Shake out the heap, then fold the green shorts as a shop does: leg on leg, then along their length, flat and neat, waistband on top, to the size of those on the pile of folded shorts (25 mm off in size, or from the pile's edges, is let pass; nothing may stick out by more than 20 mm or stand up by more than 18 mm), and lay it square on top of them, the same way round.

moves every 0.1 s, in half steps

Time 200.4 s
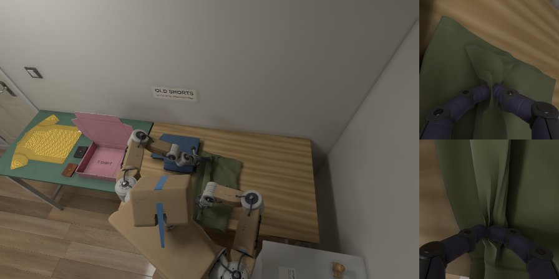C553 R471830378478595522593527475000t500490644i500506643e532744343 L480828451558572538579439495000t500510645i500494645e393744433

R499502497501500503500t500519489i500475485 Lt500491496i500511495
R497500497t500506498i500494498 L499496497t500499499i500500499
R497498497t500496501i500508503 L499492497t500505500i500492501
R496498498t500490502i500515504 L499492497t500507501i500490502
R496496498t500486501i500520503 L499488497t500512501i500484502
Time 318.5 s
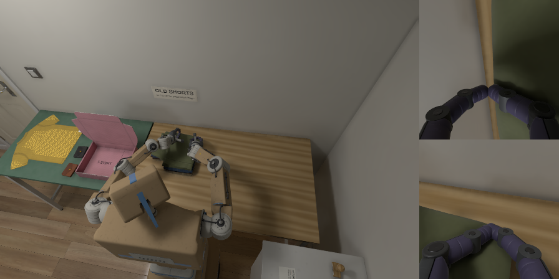C553 R462822494501550587600500499000t500497642i500502649e497759398 L431818502525559577481581444000t500507645i500492646e366783413

Rt500518492 Li500501501
Rt500520490 Lt500499501i500504500
Rt500520491 L499498497t500498500i500504500
Rt500521490 Lt500497500i500505500
Lt500496500i500506499
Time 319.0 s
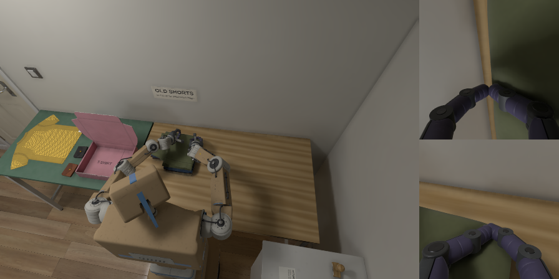C553 R462822494501550587600500499000t500497642i500502649e497759398 L431819502525559577481581444000t500507646i500493648e366784413

Rt500518492 Lt500495500
Rt500520490 Lt500494499
Rt500521490 L501498498t500487493i500521489
Lt500476485i500538475
Rt500518492 Lt500469477i500547461
Rt500520490 L502498496t500470479i500547462
Rt500520491
Rt500521490
hold
Rt500518492 L499498497
Rt500520490
Rt500521490
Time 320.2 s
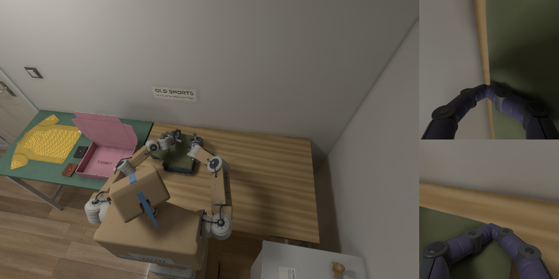C553 R462822494501550587600500499000t500497642i500502649e497759398 L431819502525559577481581444000t500503645i500494648e366784413

hold
Rt500518492
Rt500520490
Rt500520491
Rt500521490
hold
Rt500518492
Rt500520490
Rt500521490
hold
Rt500518492
Rt500520490
Rt500520491
Rt500521490
hold
Rt500518492
Rt500520490
Rt500521490
hold
Rt500518492
Rt500520490
Rt500520491
Rt500521490
hold
Rt500518492
Rt500520490
Rt500521490
hold
Rt500518492
Rt500520490
Rt500520491
Rt500521490
hold
Rt500518492
Rt500520490
Rt500521490
hold
Rt500518492
Rt500520490
Rt500520491
Rt500521490
hold
Rt500518492
Rt500520490
Rt500521490
L502500496
Rt500518492
Rt500520490 L501502498
Rt500520491 L501502498
Rt500521490 L501502498
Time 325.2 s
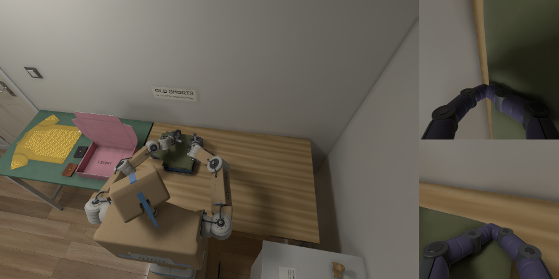C553 R462822494501550587600500499000t500497642i500502649e497759398 L431820502525559577481581444000t500503645i500494648e366784413

L499502497
Rt500518492 L499502497
Rt500520490 L501502498
Rt500521490 L501496498
hold
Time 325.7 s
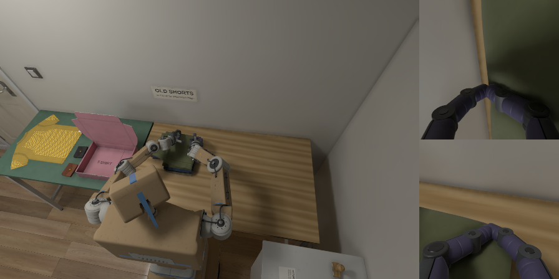C553 R462822494501550587600500499000t500497642i500502649e497759398 L431820502525559577481581444000t500503645i500494648e367784413

Rt500518492
Rt500520490
Rt500520491
Rt500521490
hold
Rt500518492
Rt500520490
Rt500521490
hold
Rt500518492
Rt500520490
Rt500520491
Rt500521490
hold
Rt500518492
Rt500520490
Rt500521490
hold
Rt500518492
Rt500520490
Rt500520491
Rt500521490
hold
Rt500518492
Rt500520490
Rt500521490
hold
Rt500518492
Rt500520490
Rt500520491
Rt500521490
hold
Rt500518492
Rt500520490
Rt500521490
hold
Rt500518492
Rt500520490
Rt500520491
Rt500521490
hold
Rt500518492
Rt500520490
Rt500521490
hold
Rt500518492
Rt500520490 L499498497
Rt500520491 L497498497
Rt500521490 L495498498
L491498500
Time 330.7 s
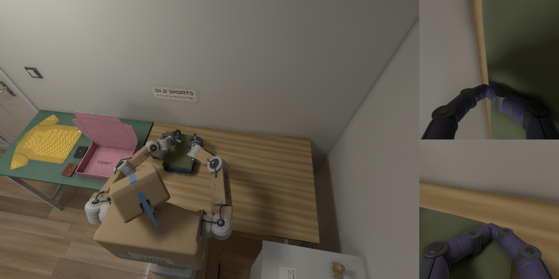C553 R462822494501550587600500499000t500497642i500502649e497759398 L430820502525559577481581444000t500503645i500494648e366784413

Rt500518492 L487498500
Rt500520490 L483498499
Rt500521490 L478498499
L475498502
Rt500518492 L474498504
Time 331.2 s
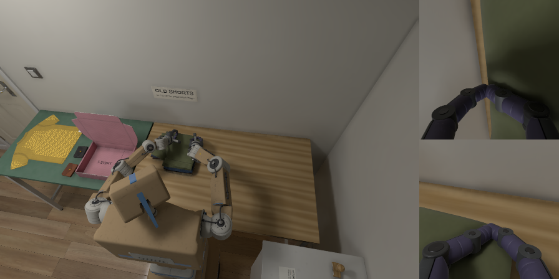C553 R462822494501550587600500499000t500497642i500502649e497759398 L425820503525559577481581444000t500503645i500494648e362785413

Rt500520490 L470498504
Rt500520491 L469498501
Rt500521490 L468498503
L468498503
Rt500518492 L468498503
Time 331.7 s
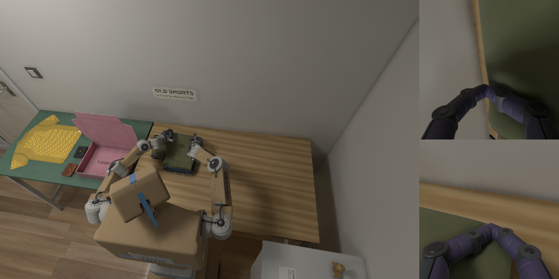C553 R462822494501550587600500499000t500497642i500502649e497759398 L416820504525559577482581444000t500503645i500494648e355786412

Rt500520490 L468498503
Rt500521490 L468500503
L471498502
Rt500518492 L471498502
Rt500520490 L473498501
